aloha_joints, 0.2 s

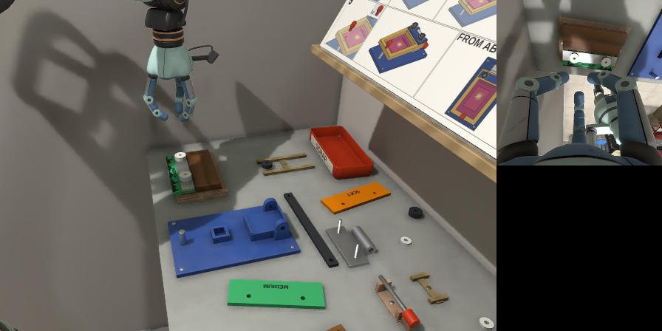R joints -26 10 87 -5 73 157, 433 200 159, -2 1 -100, -64 -77 0, 32, tips 0 -26 146, 20 12 145, -20 11 145. Torso joints 117. Base. Camera 145 -558 523, 45 72 -53, 85 -53 0
[-0.455, 0.172, 1.510, -0.083, 1.279, 2.733, 0.23, 0.000, -0.026, 0.146, 0.020, 0.012, 0.145, -0.020, 0.011, 0.145, 0.117, 0.000, 0.000, 0.000]

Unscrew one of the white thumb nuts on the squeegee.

[-0.475, 0.180, 1.509, -0.108, 1.266, 2.788, 0.30, 0.000, -0.029, 0.146, 0.025, 0.014, 0.147, -0.026, 0.014, 0.147, 0.117, 0.000, 0.000, 0.000]
